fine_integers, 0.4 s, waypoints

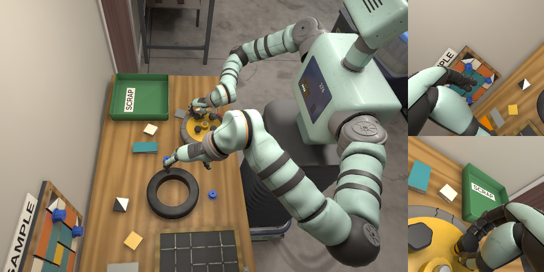R 422 -121 1009, 0 1 -100, 84 -54 -1, 25, tips 12 21 104, 20 58 105, 6 58 105. L 488 279 1310, 0 0 -100, -100 0 0, 81, tips 13 10 103, 20 -89 104, 5 -89 105. Base. Camera 523 581 1898, -11 -55 -83, -99 7 9
42243,-12056,100873,-27526,-14941,-95,2481,1226,2075,10419,2047,5804,10550,577,5828,10505,48802,27855,130992,22189,-22174,-36,8060,1268,1036,10330,1994,-8891,10431,537,-8949,10525,0,0,0

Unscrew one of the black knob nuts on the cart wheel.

42219,-12087,100847,-28098,-14121,-47,790,1310,2834,10277,1916,5273,10413,476,5462,10402,48736,27809,131038,22197,-22182,-14,8060,1268,1034,10330,1993,-8889,10432,536,-8949,10525,-9,5,1
